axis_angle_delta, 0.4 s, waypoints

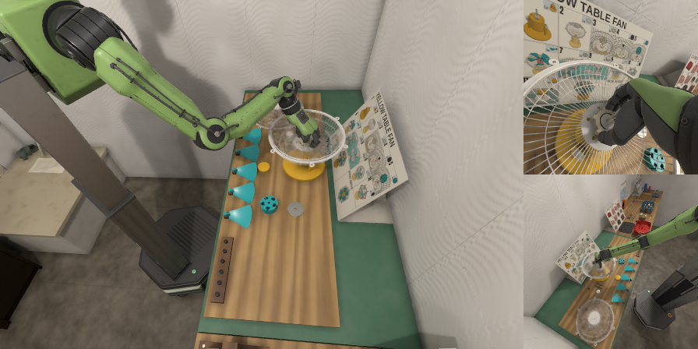R 478 -508 166, 10 5 -99, -9 -99 -6, 43, tips 16 15 124, 24 70 125, 6 76 124, -10 42 56. Base. Camera -152 -857 887, 44 42 -79, 62 -78 -7

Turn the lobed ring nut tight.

position: 0.1 0.3 0.2; rotation: 0.21 -0.09 -0.97 8.8; gripper: 2.7; thumb: 0.0 1.8 -0.3; index: -0.1 -1.1 -0.3; middle: 0.1 -0.9 -0.1; ring: 0.0 0.1 0.0
base: 0.0 0.0 0.0
